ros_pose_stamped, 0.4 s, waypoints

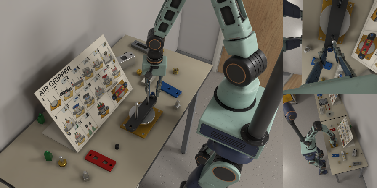R 363 -5 93, 0 0 -100, 89 46 0, 26. Base. Camera -53 844 1054, 34 -61 -72, -87 -50 1
pose: {position: {x: 0.3629, y: -0.0045, z: 0.0932}, orientation: {x: 0.522, y: 0.853, z: -0.002, w: 0.001}}
gripper: {position: 0.0257}
base: {forward: 0.0000, left: 0.0000, turn_left: 0.000}

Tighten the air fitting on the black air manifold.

pose: {position: {x: 0.3622, y: -0.0048, z: 0.0932}, orientation: {x: 0.084, y: 0.996, z: -0.002, w: 0.001}}
